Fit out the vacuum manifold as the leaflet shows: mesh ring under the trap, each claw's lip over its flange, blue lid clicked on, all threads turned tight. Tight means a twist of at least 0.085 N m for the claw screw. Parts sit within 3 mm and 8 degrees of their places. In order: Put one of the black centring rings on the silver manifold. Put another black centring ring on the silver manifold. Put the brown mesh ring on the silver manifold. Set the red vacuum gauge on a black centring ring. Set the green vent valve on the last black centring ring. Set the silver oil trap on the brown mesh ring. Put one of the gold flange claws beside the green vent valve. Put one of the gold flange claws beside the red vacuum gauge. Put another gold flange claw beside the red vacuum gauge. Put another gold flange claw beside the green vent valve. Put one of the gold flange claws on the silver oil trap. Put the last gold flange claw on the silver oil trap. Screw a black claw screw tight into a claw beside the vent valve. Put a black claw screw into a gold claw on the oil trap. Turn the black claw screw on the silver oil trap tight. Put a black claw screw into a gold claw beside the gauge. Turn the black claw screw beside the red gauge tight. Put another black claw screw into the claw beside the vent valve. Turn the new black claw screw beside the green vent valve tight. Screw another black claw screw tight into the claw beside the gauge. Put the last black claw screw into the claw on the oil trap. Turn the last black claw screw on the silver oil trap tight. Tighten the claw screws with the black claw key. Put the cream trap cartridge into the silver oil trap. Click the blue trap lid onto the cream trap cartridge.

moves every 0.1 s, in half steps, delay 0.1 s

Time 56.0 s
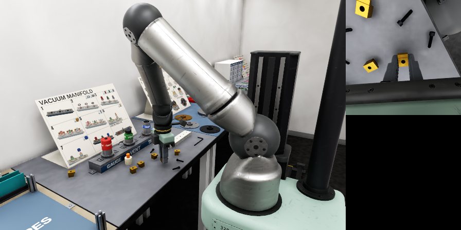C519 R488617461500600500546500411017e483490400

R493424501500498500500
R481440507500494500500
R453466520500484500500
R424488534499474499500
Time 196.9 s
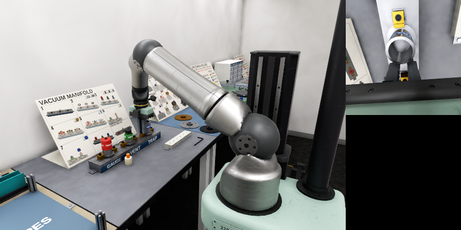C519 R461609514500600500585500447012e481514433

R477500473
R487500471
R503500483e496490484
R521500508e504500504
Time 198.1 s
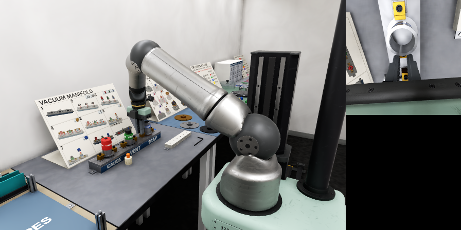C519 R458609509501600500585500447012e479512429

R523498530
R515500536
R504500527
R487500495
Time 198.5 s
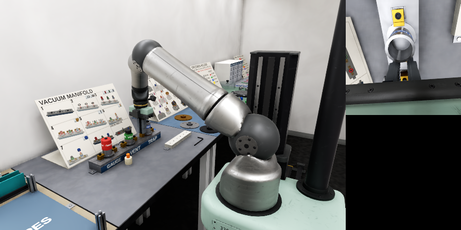C519 R461609514499600500585500447012e481514433

R489502477
R492500480
hold
hold
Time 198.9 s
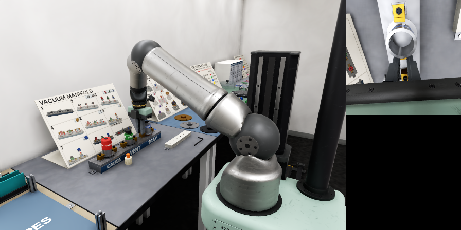C519 R459609510500600500585500447012e480513431

hold
R500484500
R500464500
R503438500500498500500
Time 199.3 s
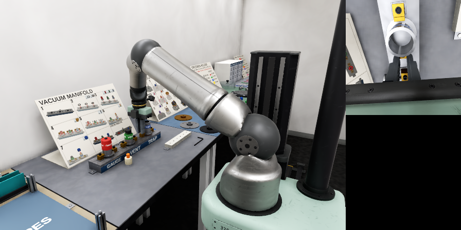C519 R459606511500600500585500447012e480511430

R510424502500494500500
R534434506500480500500
R562456513500464500500
R589478521500448500500
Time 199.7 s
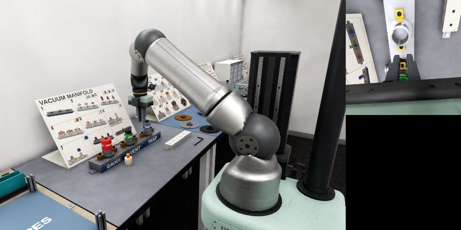C519 R464592511500600500590500457012e486503429

R608492524499436499503
R618500526499430499500
R620500527500430500500
R618498526500430500500
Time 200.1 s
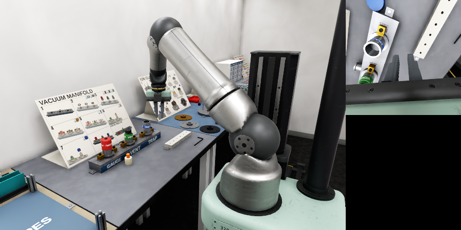C519 R488591517500600500600500505015e500496435

R618500526500430500500
R618500526500430500500
R615500525500430500503
R607508522500436500500
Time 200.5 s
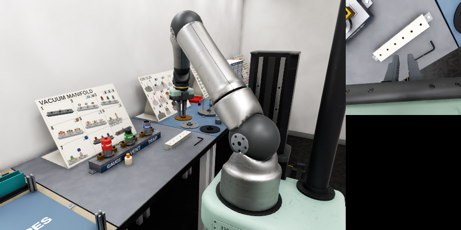C519 R515590522500600500583500555015e515492442

R593520522500444500500
R560550514501462499500
R531580506501480499500
R510598502
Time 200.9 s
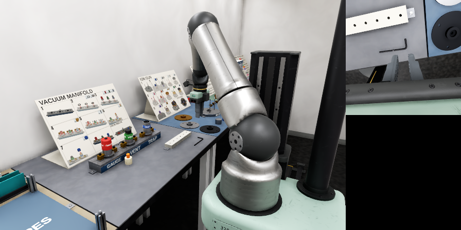C519 R532599526500600500558500581018e523496449

R506600500
R500578500
R500548500500500500500
R500522500
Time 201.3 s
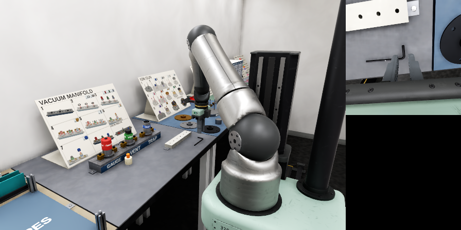C519 R533617526500600500557500582018e523504455

hold
hold
hold
R500508500
R501516499
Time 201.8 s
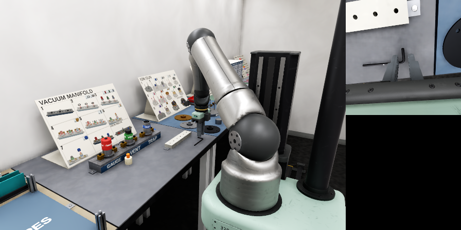C519 R533619526500600500557500582018e523505456

R501520499
R500518500
R500512500
R500504500
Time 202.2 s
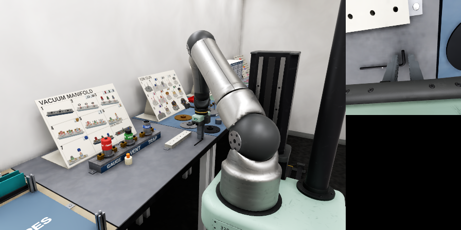C519 R533623526500600500557500582018e523507457

hold
hold
R500500500500500500482
hold
hold
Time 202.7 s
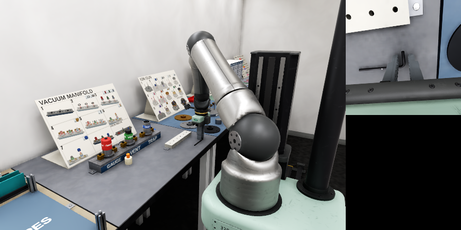C519 R533624526500600500557500582005e523507457

hold
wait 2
R500482500
R496466498499504499500
R483452494497520494500
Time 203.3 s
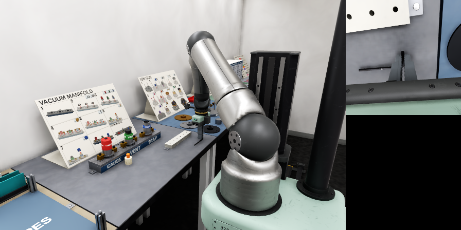C519 R533621526500600500557500582004e522505456

R471450489496538490500
R457464483496556484500
R445484480495572480500e414526477
R434496477495584474500
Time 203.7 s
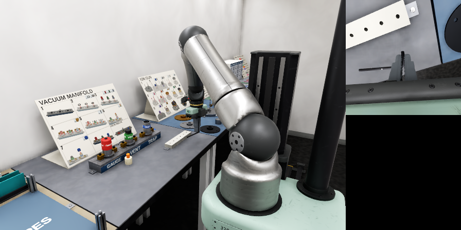C519 R525612523508600496582496558004e508506450

R428500474499590470500
R429500471504594466500
R430500473508592465500
R438502479511578468500
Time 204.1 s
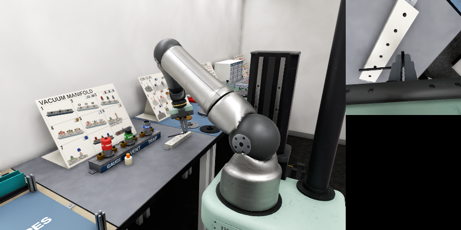C519 R510612517525596485596474493004e489518444

R450504482511562473500
R463508491508542482500
R475510499504522490500
R483508505
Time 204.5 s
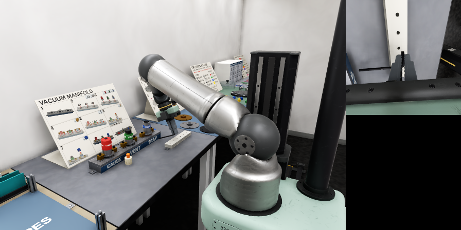C519 R499613514535591479579460454004e482527443

R486500508503502503500
R483484511505502511500
R476464515511500520500
R466458522515500524500
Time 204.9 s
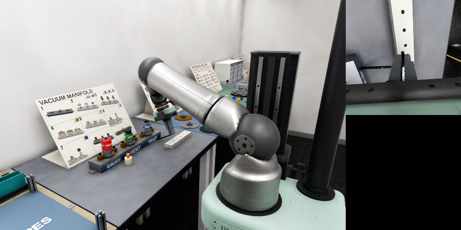C519 R496611516530594481580465451004e484523442

R454462527518500527500
R447480534519500529500
R443498535519500529500
R448514530515500524500
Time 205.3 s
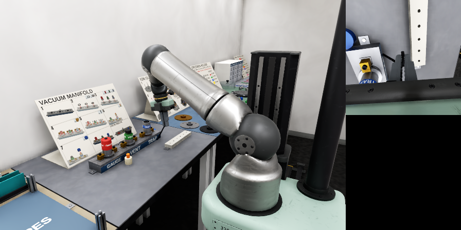C519 R487603523510599494584488448005e487515441

R460526519510500516500
R477530505503500509500
R490528496
hold
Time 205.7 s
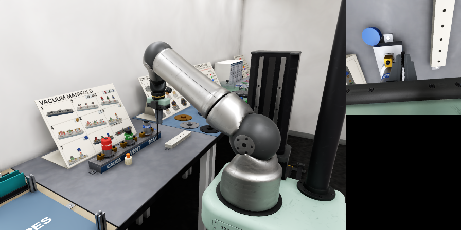C519 R480603527500600501585500447004e488515442

hold
R496512493
R499496493497498500500
R499466493499492501500
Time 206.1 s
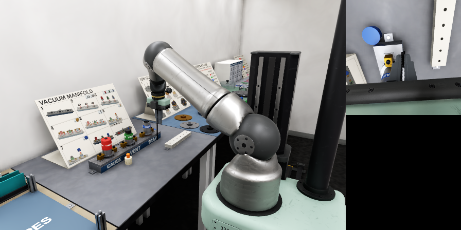C519 R480603526500600500585500447004e488514441

R497438500500482500500e506476489
R486438508503460500500
R470452515503436500500
R461452517503420500500
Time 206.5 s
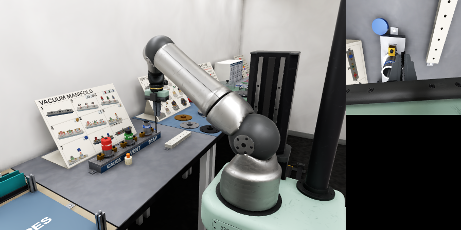C519 R476590528499600501597501476004e490510440

R458452520503416500500
R463458516503426500500
R473470512503442500500
R481482509503462500500
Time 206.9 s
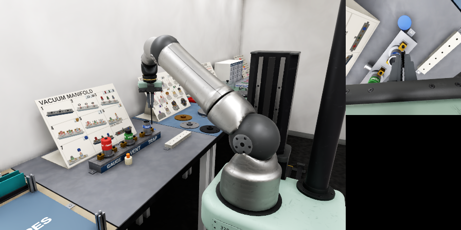C519 R469581531498600503595501531004e494510443

R491496505503482500500
R497500503501494501500
R499500499500498500500
hold
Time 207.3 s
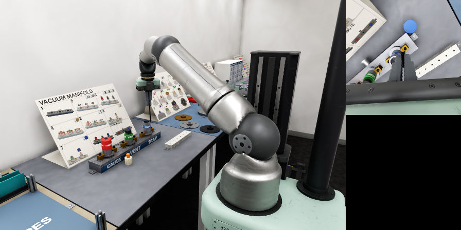C519 R467580532498600504592500539004e494510444

hold
R503510500500506500500
R504522502501510501500
R504528502500512503500
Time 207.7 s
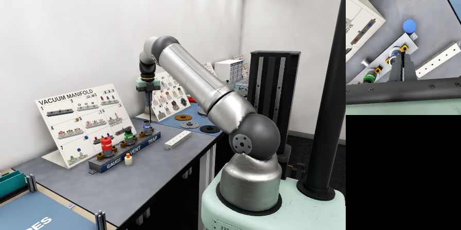C519 R468583532498600504593500536004e493511443

R506524500500512503500
R503518500
R501512499500502500500
R500510500
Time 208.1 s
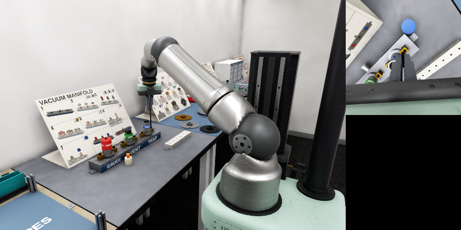C519 R468587532497600504595502530004e493511444

R500510500
R500508500
hold
hold
R503502500500516500500
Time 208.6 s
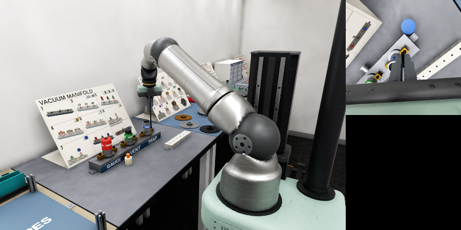C519 R468588532497600504595502530004e493512444

R504502502500532500500
R506504500500538500500
R506504500500540500500
R504504502499540499500
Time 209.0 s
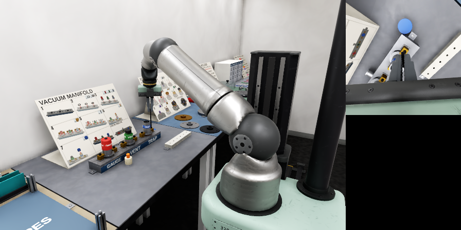C519 R469588532498600505600502508004e492512443

R506504500499538499500
R504504499500530500500
R500500500500498500500
hold
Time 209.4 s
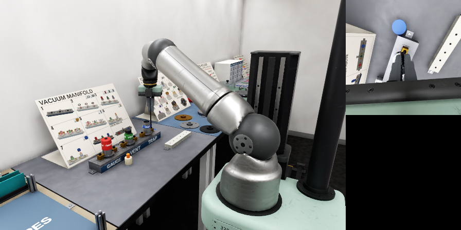C519 R470588532499600505599502487004e491513443

hold
hold
hold
R497500500500486500500
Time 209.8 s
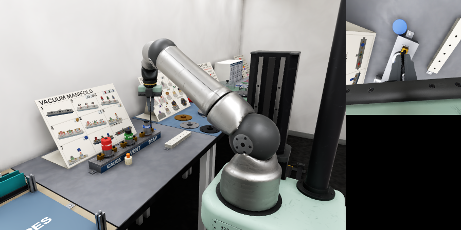C519 R470588532499600505600501492004e491513443

R496496501500476500500
R497482500500482500500
R499462499
R496438496500496500500
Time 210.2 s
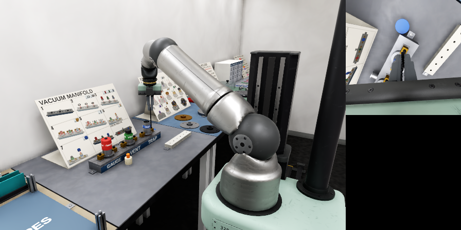C519 R470584532498600505600501504004e492511443

R490424487500492500500
R474434464500478500500
R458460441500464500500
R453494437500462500500
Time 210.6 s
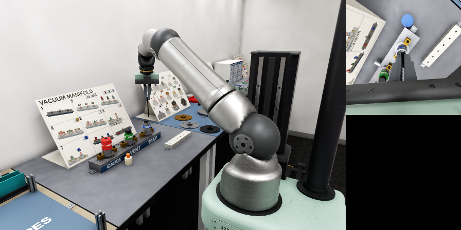C519 R464570525497600505598502521004e493503436

R462518445500466500500
R475534468499478499500
R489534488
R499524499
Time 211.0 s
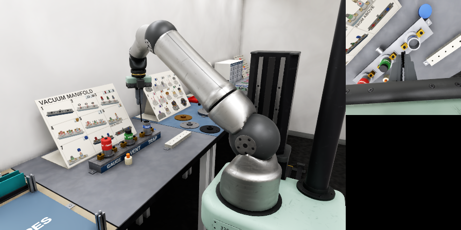C519 R458576517497600504593501537004e490501431

hold
hold
hold
R499518499
R500534497
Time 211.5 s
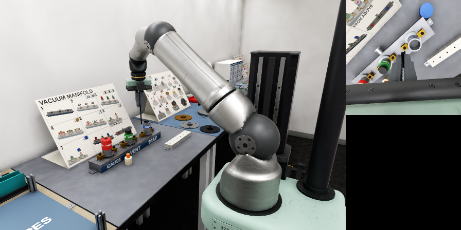C519 R458578517497600504593501537004e490501431

R502540496501498501500
R502536496
R500526497
R500516500
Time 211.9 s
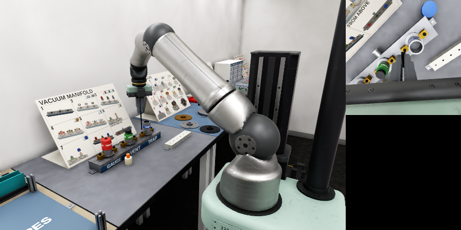C519 R458586516496600505593502538004e489502431

R500510500
R500510500
hold
hold
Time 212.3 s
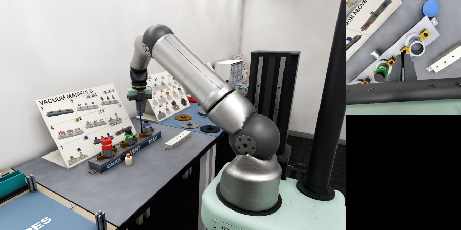C519 R458588516497600505593501538004e488503432

R503502500500518500500
R504502502500534500500
R504502502500538500500
R507502502499538501500
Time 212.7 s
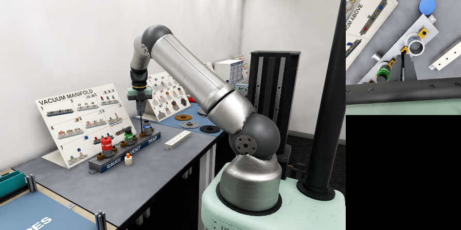C519 R459588516497600505597502522004e487504431

R507502502499540501500
R500500500500494500500
hold
hold
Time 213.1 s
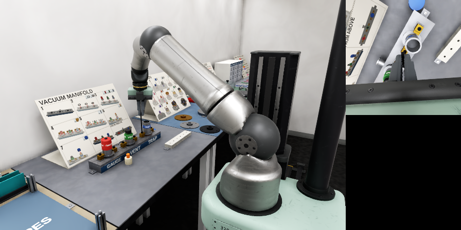C519 R459588516497600505599502514004e487503431

hold
hold
R497500500500486500500
R496498498500474500500
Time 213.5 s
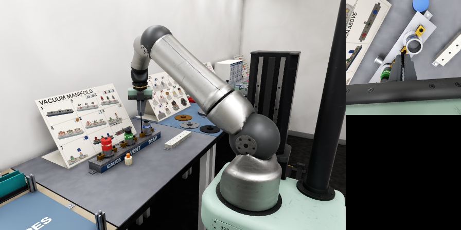C519 R459588516497600505598502519004e488503431

R496490498500482500500
R494478494500492500500
R485466478500494500500
R475464463500490500500
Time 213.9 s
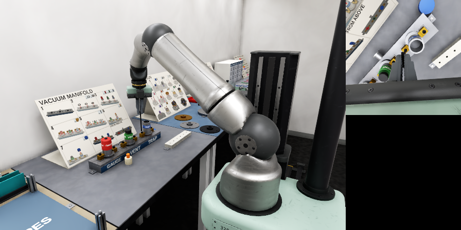C519 R457584514496600505596502529004e488501429

R467466457499488499500
R470468457499488499500
R478482471499492499500
R489494483500496500500
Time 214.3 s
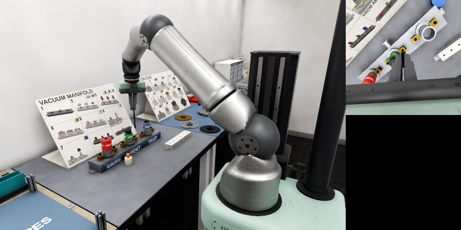C519 R451577506497600504593501536004e488496423

hold
hold
hold
hold
R500516497
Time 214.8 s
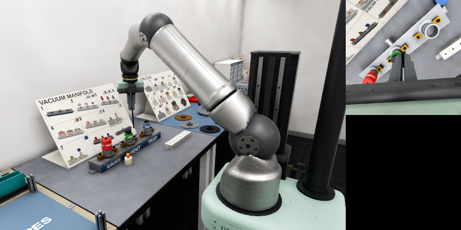C519 R451577505497600504593502537004e488496422

R500534497
R500540497
R500536497
R501526499
